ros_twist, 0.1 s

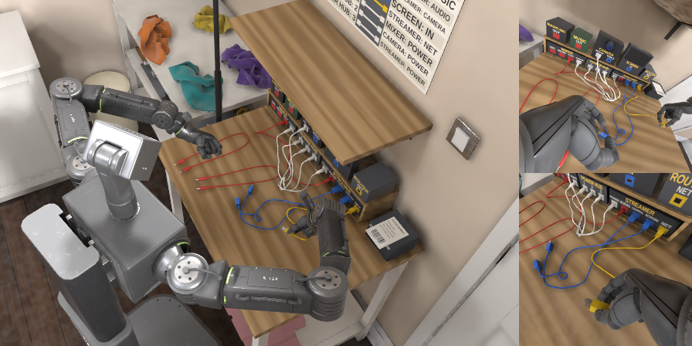R 463 -193 101, -59 43 -69, 78 7 -62, 11, tips 12 28 104, 20 51 105, 5 52 105, -9 36 47, -18 35 43. L 430 122 193, -22 -86 -47, -91 1 41, 10, tips 15 -23 91, 15 -55 91, 6 -37 63, -8 -34 55, -18 -33 50. Base. Camera -211 -659 1395, 46 42 -78, 71 -70 4

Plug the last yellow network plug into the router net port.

right_twist: {linear: {x: 0.059, y: -0.012, z: 0.008}, angular: {x: -0.01, y: 0.30, z: -0.62}}
right_gripper: {position: 0.000}
right_thumb: {thumb_x: 0.000, thumb_y: 0.000, thumb_z: 0.000}
right_index: {index_x: 0.000, index_y: 0.000, index_z: 0.000}
right_middle: {middle_x: 0.000, middle_y: 0.000, middle_z: 0.000}
right_ring: {ring_x: 0.000, ring_y: 0.000, ring_z: 0.000}
right_little: {little_x: 0.000, little_y: 0.000, little_z: 0.000}
left_twist: {linear: {x: 0.000, y: 0.000, z: 0.000}, angular: {x: 0.00, y: 0.00, z: 0.00}}
left_gripper: {position: 0.010}
left_thumb: {thumb_x: 0.000, thumb_y: 0.000, thumb_z: 0.000}
left_index: {index_x: 0.000, index_y: 0.000, index_z: 0.000}
left_middle: {middle_x: 0.000, middle_y: 0.000, middle_z: 0.000}
left_ring: {ring_x: 0.000, ring_y: 0.000, ring_z: 0.000}
left_little: {little_x: 0.000, little_y: 0.000, little_z: 0.000}
cmd_vel: {linear: {x: 0.000, y: 0.000}, angular: {z: 0.00}}
